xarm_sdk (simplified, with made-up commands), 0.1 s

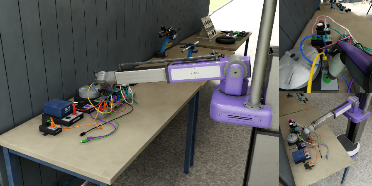R 882 -158 65, 61 -20 -77, -46 -88 -14, 0, tips 16 37 103, 18 60 105, 7 32 70, -8 29 63, -17 31 56. Base. Camera 87 1556 805, 27 -89 -37, -95 -30 1
arm.set_servo_cartesian([882.2, -158.5, 65.4, -169.9, -38.5, -34.0])
arm.set_gripper_position(0)
arm.move_thumb(15.5, 37.0, 102.6)
arm.move_index(18.4, 60.3, 104.7)
arm.move_middle(6.8, 32.2, 69.9)
arm.move_ring(-8.1, 28.6, 63.3)
arm.move_little(-17.2, 30.9, 55.7)
base.move(0.0, 0.0, 0.0)

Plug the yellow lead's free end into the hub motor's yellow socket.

arm.set_servo_cartesian([881.6, -158.0, 63.2, -170.0, -39.2, -33.9])
arm.move_thumb(16.3, 44.4, 97.2)
arm.move_index(20.2, 50.1, 98.8)
arm.move_middle(6.8, 32.2, 70.2)
arm.move_ring(-8.6, 28.9, 62.2)
arm.move_little(-16.5, 31.0, 56.1)
base.move(0.1, 0.1, 0.0)
